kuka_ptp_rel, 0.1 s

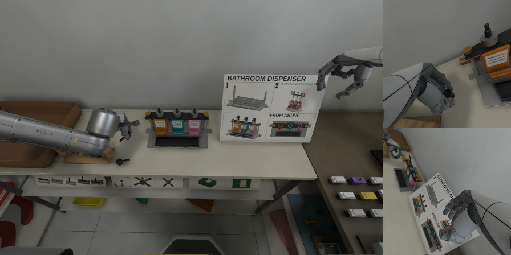R joints 103 104 -104 123 105 -42 -1, 549 -414 327, 0 0 -100, 82 57 0, 36, tips 14 24 134, 26 77 136, 7 77 135, -11 43 71. L joints 70 69 -110 126 19 -67 123, 563 287 69, 1 -1 -100, -94 -34 -1, 15, tips 16 -32 134, 26 -63 135, 7 -65 135, -11 -46 61. Torso joints 781. Base. Head 1 51. Camera 131 1 650, 63 1 -78, 2 -100 0

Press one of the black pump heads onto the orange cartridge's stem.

R: GRIP(36.6)
L: PTP_REL {A1 1.78, A2 -2.42, A3 2.50, A4 0.04, A5 5.66, A6 -5.23, A7 3.68}
L: GRIP(0.2)
